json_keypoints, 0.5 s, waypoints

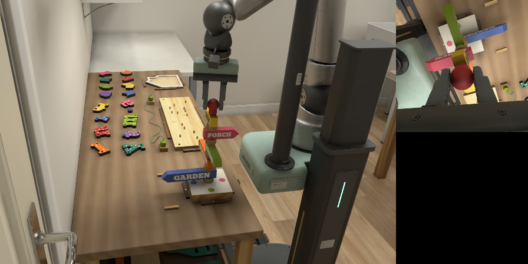R -52 362 279, 0 0 -100, 25 97 0, 30. Base. Camera -915 607 679, 86 -21 -48, -21 -98 4
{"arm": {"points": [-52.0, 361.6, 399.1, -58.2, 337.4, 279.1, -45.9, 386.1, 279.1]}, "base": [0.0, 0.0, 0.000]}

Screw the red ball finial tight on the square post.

{"arm": {"points": [-52.1, 361.4, 400.1, -59.5, 332.2, 280.1, -44.9, 390.7, 280.1]}, "base": [0.5, 0.0, 0.000]}
